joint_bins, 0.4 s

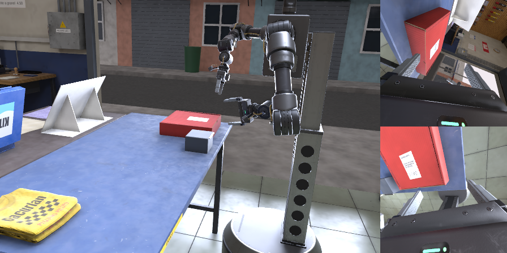R joints 96 42 -117 130 -51 -14 -11, 412 -192 1002, 10 30 -95, 5 -96 -29, 110. L joints -12 36 -85 132 67 -7 -94, 282 130 959, 92 -33 -23, 25 2 97, 110. Torso joints 856. Base. Camera 11 1652 1331, 28 -92 -28, -95 -31 4

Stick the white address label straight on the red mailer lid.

130 164 122 138 140 131 99 255 128 138 123 132 131 133 134 254 128 128 128 128
